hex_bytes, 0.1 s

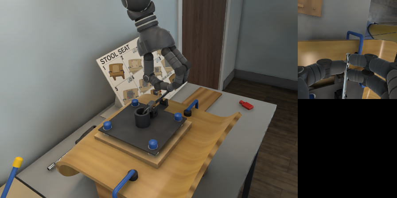R 41 372 627, 31 90 -29, 76 -42 -49, 2, tips 0 -14 159, 15 11 160, -15 10 160. Base. Camera 625, -4 54 84, 100 7 0

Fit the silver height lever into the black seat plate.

8077FA825800800800FFF800800800800800800800800800800800800
